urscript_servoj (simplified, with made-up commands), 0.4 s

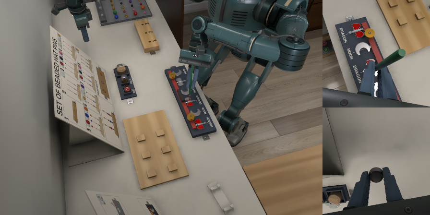R joints 110 46 -106 60 -77 95 -143, 564 -390 118, 1 0 -100, -41 -91 0, 24. L joints 106 27 -97 116 -110 99 -66, 464 107 102, 52 26 -81, 45 -89 1, 7. Torso joints 248. Base. Camera 1024 535 843, -43 -45 -78, -70 72 -3
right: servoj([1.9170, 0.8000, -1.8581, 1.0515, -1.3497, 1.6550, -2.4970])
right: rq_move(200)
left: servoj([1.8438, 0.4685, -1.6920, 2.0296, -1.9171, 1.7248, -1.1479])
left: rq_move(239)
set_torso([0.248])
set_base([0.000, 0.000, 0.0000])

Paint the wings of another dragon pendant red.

right: rq_move(215)
left: servoj([1.8434, 0.4654, -1.6906, 2.0359, -1.9087, 1.7324, -1.1405])
left: rq_move(254)
set_base([0.000, 0.000, 0.0001])
